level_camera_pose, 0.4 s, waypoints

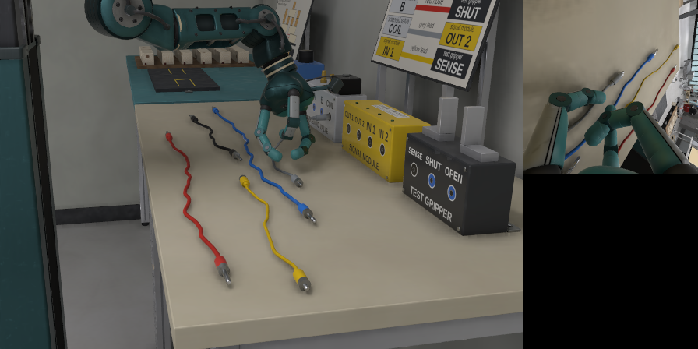R 50 282 1063, 2 75 -66, -71 -46 -54, 22, tips 0 -17 145, -19 -11 99, -17 10 153. Base. Camera 1145, 0 29 96, 100 -1 0
R512570516502575434429454446022t500500500i500500500m500500500 B500500500

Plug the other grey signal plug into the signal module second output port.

R515573508501575434429454446023t500500501
